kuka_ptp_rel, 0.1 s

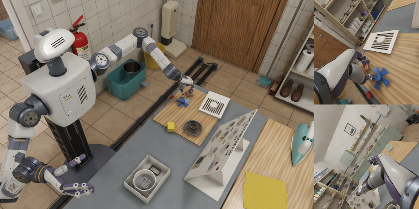R joints 16 45 16 133 -126 47 -76, 520 -271 417, 53 84 13, 84 -54 2, 96, tips 15 -12 123, 21 106 124, 4 106 125, -13 107 122, -28 104 102. L joints 59 91 -69 113 46 -76 88, 458 551 102, 3 4 -100, -55 -83 -5, 37, tips 15 -21 125, 24 -73 126, 6 -73 126, -10 -40 66, -22 -39 59. Torso joints 665. Base. Camera 922 -442 1156, -39 56 -74, 81 58 2

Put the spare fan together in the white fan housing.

L: PTP_REL {A1 -0.04, A2 0.55, A3 0.12, A4 -0.76, A5 0.50, A6 0.69, A7 -0.82}
L: GRIP(53.5)
L: SET_middle({middle_x 0.5, middle_y -1.0, middle_z 0.2})
